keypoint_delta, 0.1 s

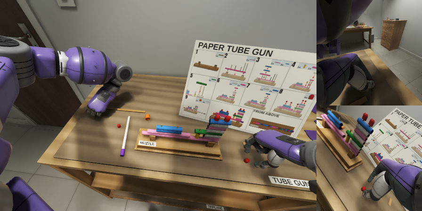R 291 383 151, 0 100 0, -23 0 97, 15, tips 15 26 125, 15 68 125, 6 43 74, -10 40 66. L -284 409 360, -52 84 13, 26 0 97, 0, tips 16 -36 124, 16 -57 125, 7 -44 66, -10 -41 58. Base. Head 28 46. Camera 434, 0 72 69, 100 0 0

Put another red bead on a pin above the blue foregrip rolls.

R500500500501500496499500504t500500500i500500500m500500500r500500500 L500497499500500500500500500t499492498i501506498m500500498r500500500 E499500
